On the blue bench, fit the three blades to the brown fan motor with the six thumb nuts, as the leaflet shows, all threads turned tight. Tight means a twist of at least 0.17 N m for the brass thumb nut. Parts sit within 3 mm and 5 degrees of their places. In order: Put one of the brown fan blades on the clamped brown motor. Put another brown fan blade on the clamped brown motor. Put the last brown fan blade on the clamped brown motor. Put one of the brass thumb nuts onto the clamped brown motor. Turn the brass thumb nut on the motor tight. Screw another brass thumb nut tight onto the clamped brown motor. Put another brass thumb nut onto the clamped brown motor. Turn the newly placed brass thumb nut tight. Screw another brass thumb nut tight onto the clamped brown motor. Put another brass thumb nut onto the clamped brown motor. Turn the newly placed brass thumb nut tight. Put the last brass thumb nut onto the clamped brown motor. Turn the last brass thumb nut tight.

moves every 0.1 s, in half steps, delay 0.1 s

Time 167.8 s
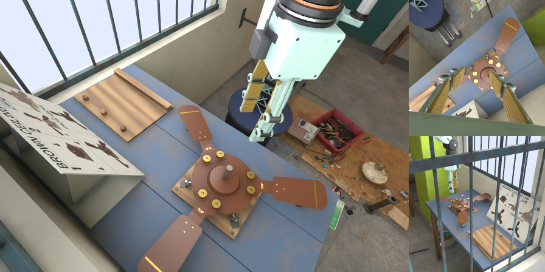C554 R540592332500600500513500401081e582434415

hold
hold
hold
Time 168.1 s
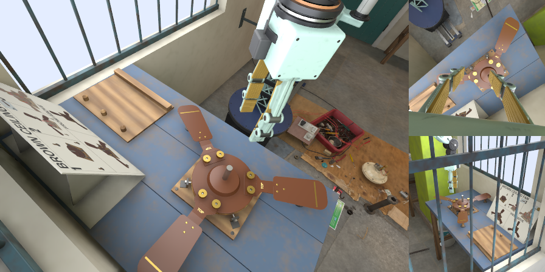C554 R540592332500600500513500401081e582434415

done
